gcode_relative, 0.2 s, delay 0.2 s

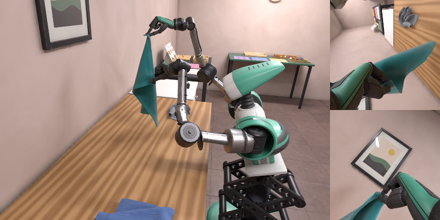R 653 -102 1413, 72 16 -67, 65 14 74, 0, tips 14 37 125, 17 51 126, 7 45 63, -10 43 56, -22 41 51. L 608 -10 1184, 87 2 -49, -3 100 0, 0, tips 14 -36 125, 24 -51 126, 3 -50 126, -10 -43 56, -22 -42 51. Base. Camera 298 1209 1540, 18 -90 -39, -98 -21 3

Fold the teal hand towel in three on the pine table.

T2 G91 G1 X0.0 Y0.0 Z0.0 A-0.2 B-0.3 C-0.3 S0.0
